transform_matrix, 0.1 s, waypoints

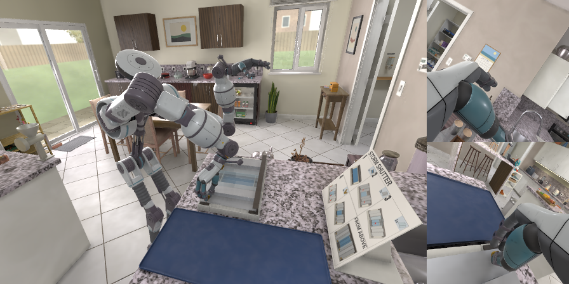R 655 -182 68, -5 -15 -99, -35 -92 15, 10, tips 18 41 154, 34 71 154, 10 73 156. L 653 374 564, 90 -35 -24, -42 -85 -33, 119, tips 21 14 152, 30 -130 154, 6 -130 154. Base. Camera 1141 -798 731, -52 74 -44, 83 56 -5
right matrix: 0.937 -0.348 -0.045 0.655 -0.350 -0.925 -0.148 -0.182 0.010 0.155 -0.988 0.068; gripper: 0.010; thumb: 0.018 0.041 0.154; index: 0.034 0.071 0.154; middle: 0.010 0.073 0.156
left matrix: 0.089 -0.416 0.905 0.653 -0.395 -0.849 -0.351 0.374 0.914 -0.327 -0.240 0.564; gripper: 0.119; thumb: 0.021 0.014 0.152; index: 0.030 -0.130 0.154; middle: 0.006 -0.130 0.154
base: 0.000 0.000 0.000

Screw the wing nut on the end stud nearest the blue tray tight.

right matrix: 0.982 -0.186 -0.012 0.656 -0.187 -0.977 -0.105 -0.182 0.008 0.105 -0.994 0.068; gripper: 0.000; thumb: 0.030 0.047 0.151; index: 0.034 0.079 0.154; middle: 0.008 0.070 0.150
left matrix: 0.092 -0.415 0.905 0.654 -0.395 -0.850 -0.349 0.373 0.914 -0.326 -0.242 0.564
base: 0.000 0.001 0.000
